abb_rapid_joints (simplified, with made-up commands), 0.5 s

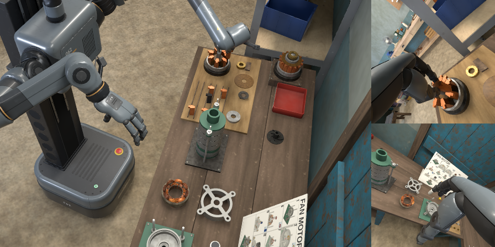R joints 38 101 0 128 96 -86 48, 479 -288 1184, 0 0 -100, 100 0 0, 96, tips 17 -13 122, 29 106 123, 6 107 125, -18 107 121. L joints 101 64 -113 85 93 -105 134, 575 411 955, -22 3 -97, 27 -96 -9, 1, tips 16 -33 123, 24 -56 125, 6 -45 63, -14 -42 56. Torso joints 592. Base. Camera 879 -875 2143, -21 56 -80, 91 41 5
T_ROB_R: MoveAbsJ [38.4,100.9,0.5,127.9,96.2,-85.9,48.2], v10, fine, tool0;
T_ROB_R: g_MoveTo 96.0;
T_ROB_R: Set_thumb [16.8,-12.7,121.9];
T_ROB_R: Set_index [29.1,105.9,123.5];
T_ROB_R: Set_middle [5.6,107.0,124.6];
T_ROB_R: Set_ring [-18.0,106.8,121.1];
T_ROB_L: MoveAbsJ [100.9,64.3,-112.9,85.0,93.1,-105.0,134.0], v10, fine, tool0;
T_ROB_L: g_MoveTo 1.2;
T_ROB_L: Set_thumb [16.0,-33.1,123.3];
T_ROB_L: Set_index [24.3,-56.4,125.1];
T_ROB_L: Set_middle [5.6,-45.2,63.1];
T_ROB_L: Set_ring [-13.5,-42.4,56.4];
Set_torso [591.6];
Set_base [0.0,0.0,0.0];

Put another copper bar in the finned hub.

T_ROB_R: MoveAbsJ [38.1,101.0,0.7,127.9,96.3,-85.9,48.2], v10, fine, tool0;
T_ROB_L: MoveAbsJ [99.9,65.2,-113.2,84.9,92.8,-104.3,134.2], v30, fine, tool0;
T_ROB_L: g_MoveTo 0.6;
T_ROB_L: Set_thumb [18.6,-42.3,121.0];
T_ROB_L: Set_index [23.4,-46.9,121.6];
T_ROB_L: Set_middle [5.6,-45.2,63.0];
T_ROB_L: Set_ring [-13.4,-42.4,56.3];
